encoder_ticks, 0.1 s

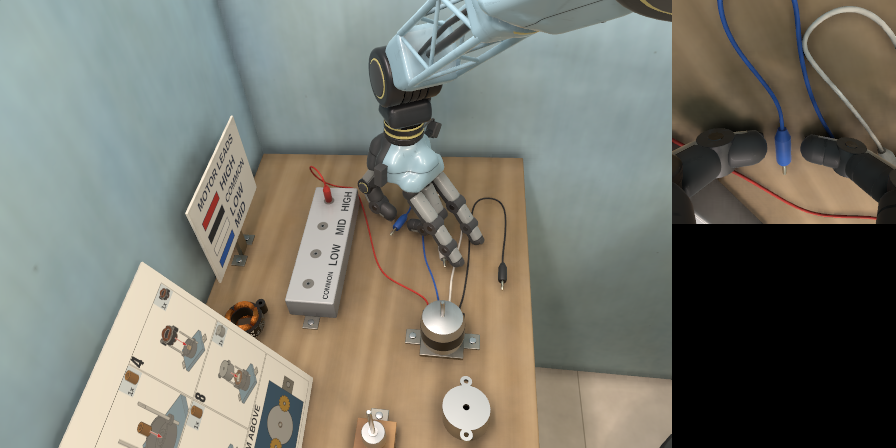R joints -22 75 -39 79 64 50 149, 836 17 5, 1 12 -99, -99 16 1, 25, tips 0 -25 158, 30 124 157, 0 23 160, -30 125 157. Torso joints 639. Camera 522 577 725, 43 -52 -74, -85 -50 -13
1797,2898,1606,2945,2777,2622,3739,25,0,-25,158,30,124,157,0,23,160,-30,125,157,639

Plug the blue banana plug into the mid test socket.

1798,2901,1608,2942,2778,2620,3739,25,0,-25,158,30,124,157,0,23,160,-30,124,157,639
